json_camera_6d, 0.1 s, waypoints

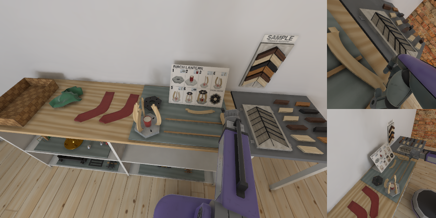R 448 155 942, -13 67 73, 97 -5 22, 21, tips 17 20 105, 17 76 105, 7 36 87, -8 31 78, -18 32 70. Base. Head 7 49. Camera 852, 0 -66 -75
{"arm": {"position": [0.448, 0.155, 0.942], "rotation": [-0.187, -0.737, 0.650, 0.973, -0.049, 0.224], "gripper": 0.021, "thumb": [0.017, 0.020, 0.105], "index": [0.017, 0.076, 0.105], "middle": [0.007, 0.036, 0.087], "ring": [-0.008, 0.031, 0.078], "little": [-0.018, 0.032, 0.070]}, "base": [0.000, 0.000, 0.000], "head": [0.118, 0.850]}

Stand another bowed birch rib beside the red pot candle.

{"arm": {"position": [0.448, 0.151, 0.939], "rotation": [-0.187, -0.737, 0.650, 0.973, -0.049, 0.225], "gripper": 0.021, "thumb": [0.017, 0.020, 0.105], "index": [0.017, 0.076, 0.105], "middle": [0.007, 0.036, 0.085], "ring": [-0.008, 0.031, 0.077], "little": [-0.018, 0.032, 0.070]}, "base": [0.000, -0.001, 0.000], "head": [0.109, 0.847]}
